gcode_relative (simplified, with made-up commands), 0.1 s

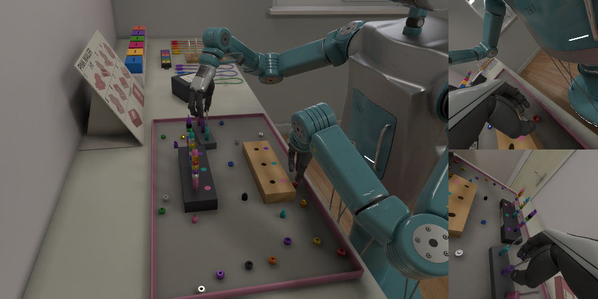R 576 -218 104, 1 0 -100, 64 77 0, 27, tips 15 26 124, 24 68 125, 6 68 125. L 370 64 54, 0 0 -100, 18 98 0, 27, tips 15 -26 124, 24 -68 125, 6 -68 125. Base. Camera 686 693 547, -17 -83 -54, -98 18 3

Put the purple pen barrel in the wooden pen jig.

T1 G91 G1 X-0.2 Y0.0 Z-6.5 A0.0 B0.0 C0.0 S26.4
T2 G91 G1 X0.0 Y0.0 Z0.0 A0.0 B0.0 C0.0 S26.5
